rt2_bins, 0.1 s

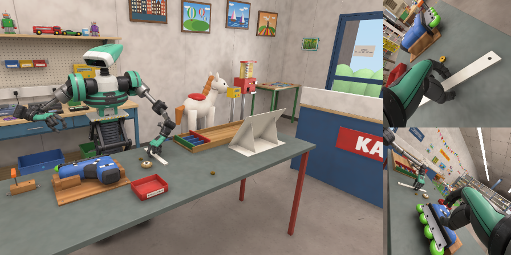R 401 -370 242, 35 47 -81, 47 66 59, 33, tips 15 23 124, 24 71 125, 6 71 125, -10 40 66, -21 39 60. L 549 126 15, 0 0 -100, -4 100 0, 42, tips 15 -18 124, 24 -74 125, 7 -76 125, -10 -41 66, -21 -39 59. Base. Camera 1839 -482 697, -78 54 -33, 56 83 2

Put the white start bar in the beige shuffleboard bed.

0 128 128 128 128 128 128 166 128 128 128 128 128 128 128 128 128 128 128 128 128 128 128 128 128 128 128 128 128 162 128 127 128 128 129 128 128 129 128 128 128 128 128 128 128 128 128 128
